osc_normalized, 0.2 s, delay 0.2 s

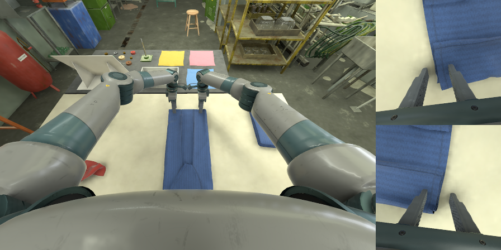R 714 -93 836, -13 0 -99, 99 0 -13, 50. L 711 97 836, -13 0 -99, -99 0 13, 45. Base. Head 0 58. Camera 125 0 1558, 53 0 -85, 0 -100 0

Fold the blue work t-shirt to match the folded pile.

[-0.017, 0.000, -0.001, -0.001, 0.043, 0.000, 0.51, -0.017, 0.001, 0.000, -0.001, 0.043, 0.001, 0.51, 0.000, 0.000, 0.000, 0.000, 0.000]
